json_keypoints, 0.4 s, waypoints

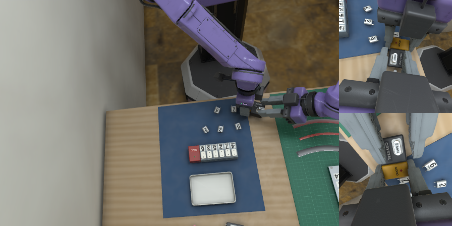R 512 -63 811, 4 8 -100, 91 -42 0, 44. L 545 -19 845, -35 -74 -57, -91 42 1, 30. Camera 887 -254 1680, -42 -6 -91, 14 98 -13
{"right": {"points": [507.5, -72.2, 930.1, 483.0, -49.4, 810.5, 541.1, -76.3, 810.6]}, "left": {"points": [586.4, 70.1, 914.3, 522.1, -8.4, 845.5, 567.3, -29.2, 845.1]}}

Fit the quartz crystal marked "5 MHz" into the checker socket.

{"right": {"points": [503.3, -80.2, 924.7, 487.3, -51.8, 806.1, 536.4, -75.0, 806.4]}, "left": {"points": [604.2, 107.1, 957.4, 539.8, 28.7, 888.6, 584.9, 7.8, 888.2]}}
